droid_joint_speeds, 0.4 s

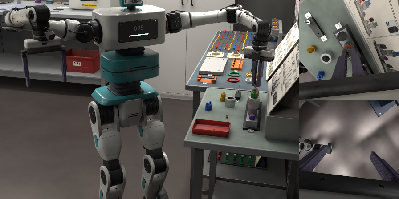R joints 11 105 5 103 109 -102 14, 342 -487 246, 0 0 -100, 0 -100 0, 128. L joints 109 65 -110 85 98 -88 135, 482 437 127, 0 0 -100, 89 45 0, 12. Torso joints 387. Base. Camera 1883 -815 771, -83 42 -37, 45 89 -1

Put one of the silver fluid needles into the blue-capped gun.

[0.00, 0.00, 0.00, 0.00, 0.00, 0.00, 0.00, 0.00, -0.02, 0.00, 0.00, 0.01, -0.01, 0.02, 0.00, 0.78, 0.000, 0.000, 0.000, 0.000]
